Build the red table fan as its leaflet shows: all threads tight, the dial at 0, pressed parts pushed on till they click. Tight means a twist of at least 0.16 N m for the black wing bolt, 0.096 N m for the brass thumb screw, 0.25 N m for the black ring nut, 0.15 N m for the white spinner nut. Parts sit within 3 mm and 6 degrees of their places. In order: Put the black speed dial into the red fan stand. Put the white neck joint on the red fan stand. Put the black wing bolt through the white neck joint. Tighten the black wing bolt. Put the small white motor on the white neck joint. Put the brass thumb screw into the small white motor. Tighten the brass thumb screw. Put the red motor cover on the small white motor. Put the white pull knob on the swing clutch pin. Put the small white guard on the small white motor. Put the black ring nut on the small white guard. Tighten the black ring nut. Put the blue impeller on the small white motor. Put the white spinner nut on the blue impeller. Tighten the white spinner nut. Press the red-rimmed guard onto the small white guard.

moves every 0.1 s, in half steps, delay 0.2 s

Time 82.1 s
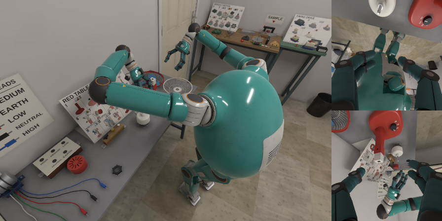C545 R506625461449574456568504427089t500446645i512553647m488553647e601622502 L479637404552583479528506596046t500532645i512469647m488469647e450589346

B489515575
B489516577
B489516579
B488516580
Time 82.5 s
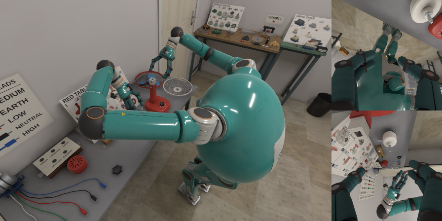C545 R486625432461574445583504445089t500446645i512553647m488553647e570622495 L472637370556583492506506600046t500532645i512469647m488469647e457589308

B488516579
B489516576
B490516573
B490515569
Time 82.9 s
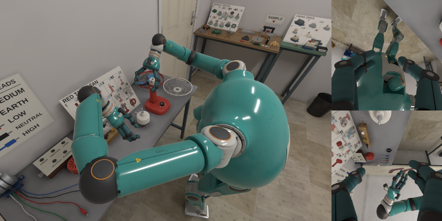C545 R473625399475574437594504466089t500446645i512553647m488553647e539622479 L475637335556583506482506598046t500532645i512469647m488469647e475589271

B491513564
B492512558
B493511551
B494509543
